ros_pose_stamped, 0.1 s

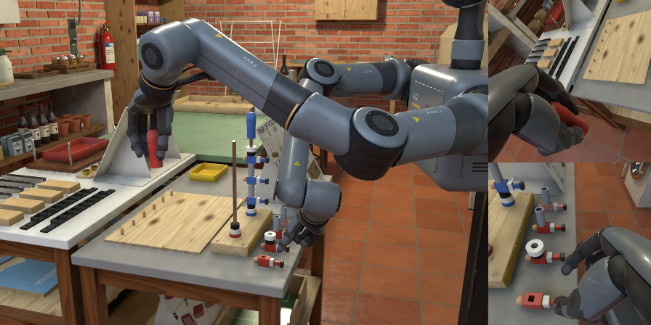R 437 36 60, 53 -18 -82, -54 -83 -17, 16, tips 17 23 124, 26 69 125, 6 44 75, -13 40 66. L 701 208 341, 0 1 -100, -55 83 0, 15, tips 17 -33 123, 25 -63 125, 6 -65 124, -14 -60 121. Base. Camera 520 1105 586, 2 -96 -29, -100 -2 0
right_pose: {position: {x: 0.4368, y: 0.0357, z: 0.0603}, orientation: {x: 0.909, y: -0.295, z: 0.296, w: 0.004}}
right_gripper: {position: 0.0164}
right_thumb: {thumb_x: 0.0169, thumb_y: 0.0233, thumb_z: 0.1235}
right_index: {index_x: 0.0255, index_y: 0.0688, index_z: 0.1247}
right_middle: {middle_x: 0.0056, middle_y: 0.0437, middle_z: 0.0748}
right_ring: {ring_x: -0.0131, ring_y: 0.0403, ring_z: 0.0663}
left_pose: {position: {x: 0.7012, y: 0.2076, z: 0.3412}, orientation: {x: -0.288, y: 0.958, z: 0.003, w: 0.002}}
left_gripper: {position: 0.0150}
left_thumb: {thumb_x: 0.0170, thumb_y: -0.0325, thumb_z: 0.1233}
left_index: {index_x: 0.0250, index_y: -0.0633, index_z: 0.1245}
left_middle: {middle_x: 0.0056, middle_y: -0.0649, middle_z: 0.1244}
left_ring: {ring_x: -0.0137, ring_y: -0.0597, ring_z: 0.1213}
base: {forward: 0.0000, left: 0.0000, turn_left: 0.000}

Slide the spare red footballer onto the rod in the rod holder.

right_pose: {position: {x: 0.4455, y: 0.0368, z: 0.0481}, orientation: {x: 0.908, y: -0.295, z: 0.299, w: 0.001}}
right_gripper: {position: 0.0161}
right_thumb: {thumb_x: 0.0170, thumb_y: 0.0232, thumb_z: 0.1236}
right_index: {index_x: 0.0259, index_y: 0.0689, index_z: 0.1248}
right_middle: {middle_x: 0.0056, middle_y: 0.0439, middle_z: 0.0743}
right_ring: {ring_x: -0.0133, ring_y: 0.0405, ring_z: 0.0663}
left_pose: {position: {x: 0.7012, y: 0.2069, z: 0.3414}, orientation: {x: -0.288, y: 0.958, z: 0.003, w: 0.002}}
left_gripper: {position: 0.0000}
left_thumb: {thumb_x: 0.0181, thumb_y: -0.0420, thumb_z: 0.1204}
left_index: {index_x: 0.0249, index_y: -0.0577, index_z: 0.1231}
left_middle: {middle_x: 0.0056, middle_y: -0.0604, middle_z: 0.1231}
left_ring: {ring_x: -0.0138, ring_y: -0.0596, ring_z: 0.1214}
